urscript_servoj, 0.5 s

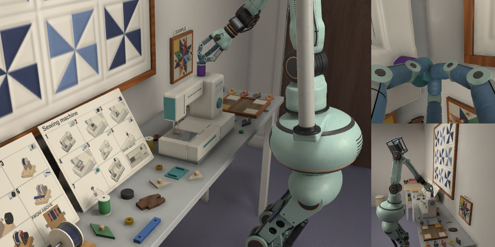R joints 26 -5 139 83 37 -67, 412 -46 330, 65 31 -69, 72 -53 44, 8, tips 0 -15 146, 4 2 141, -13 10 147. Torso joints 285. Base. Camera -349 1621 817, 41 -82 -39, -89 -45 0
servoj([0.4534, -0.0910, 2.4203, 1.4430, 0.6463, -1.1696])
rq_move(240)
set_thumb([0.000, -0.015, 0.146])
set_index([0.004, 0.002, 0.141])
set_middle([-0.013, 0.010, 0.147])
set_torso([0.285])
set_base([0.000, 0.000, 0.0000])

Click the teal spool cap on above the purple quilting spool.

servoj([0.4540, -0.0922, 2.4192, 1.4440, 0.6453, -1.1718])
rq_move(203)
set_thumb([0.000, -0.025, 0.146])
set_index([0.017, 0.010, 0.145])
set_middle([-0.021, 0.013, 0.147])
set_base([0.000, 0.000, 0.0001])
